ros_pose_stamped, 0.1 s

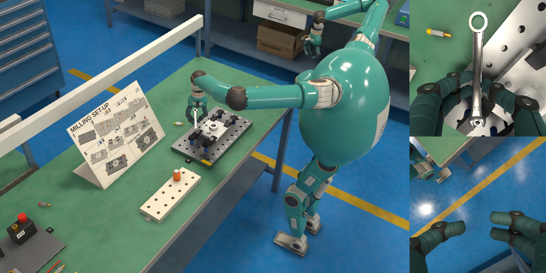R 285 -392 152, 1 1 -100, 82 -57 1, 30, tips 0 -24 130, 12 23 131, -12 23 130. L 527 358 86, 5 4 -100, -81 -59 -6, 8, tips 0 12 145, 12 -14 147, -12 -13 147. Base. Camera -357 1583 1311, 42 -62 -66, -82 -57 1
right_pose: {position: {x: 0.2847, y: -0.3919, z: 0.1520}, orientation: {x: 0.885, y: 0.466, z: 0.006, w: 0.000}}
right_gripper: {position: 0.0299}
right_thumb: {thumb_x: 0.0000, thumb_y: -0.0240, thumb_z: 0.1296}
right_index: {index_x: 0.0115, index_y: 0.0229, index_z: 0.1308}
right_middle: {middle_x: -0.0115, middle_y: 0.0230, middle_z: 0.1305}
left_pose: {position: {x: 0.5275, y: 0.3576, z: 0.0861}, orientation: {x: -0.891, y: 0.454, z: -0.013, w: 0.026}}
left_gripper: {position: 0.0084}
left_thumb: {thumb_x: 0.0000, thumb_y: 0.0122, thumb_z: 0.1452}
left_index: {index_x: 0.0115, index_y: -0.0135, index_z: 0.1469}
left_middle: {middle_x: -0.0115, middle_y: -0.0131, middle_z: 0.1470}
base: {forward: 0.0000, left: 0.0000, turn_left: 0.000}

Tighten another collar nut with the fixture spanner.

right_pose: {position: {x: 0.2843, y: -0.3922, z: 0.1521}, orientation: {x: 0.885, y: 0.466, z: 0.006, w: 0.000}}
right_gripper: {position: 0.0297}
right_thumb: {thumb_x: 0.0000, thumb_y: -0.0241, thumb_z: 0.1296}
right_index: {index_x: 0.0115, index_y: 0.0226, index_z: 0.1308}
right_middle: {middle_x: -0.0115, middle_y: 0.0229, middle_z: 0.1307}
left_pose: {position: {x: 0.5192, y: 0.3520, z: 0.0861}, orientation: {x: -0.868, y: 0.496, z: -0.010, w: 0.028}}
left_gripper: {position: 0.0000}
left_thumb: {thumb_x: 0.0000, thumb_y: 0.0020, thumb_z: 0.1405}
left_index: {index_x: 0.0115, index_y: -0.0005, index_z: 0.1419}
left_middle: {middle_x: -0.0115, middle_y: -0.0017, middle_z: 0.1426}
base: {forward: 0.0000, left: -0.0001, turn_left: 0.000}
